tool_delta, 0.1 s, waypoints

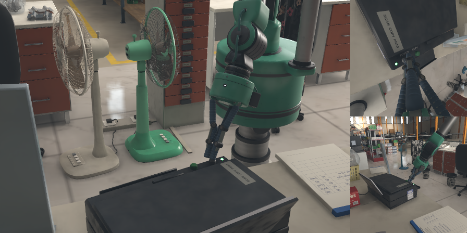R 97 553 907, -29 84 -45, -45 -54 -71, 2. Camera 692, 1 44 90, 100 -1 0

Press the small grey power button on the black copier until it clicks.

R500496506500500500498
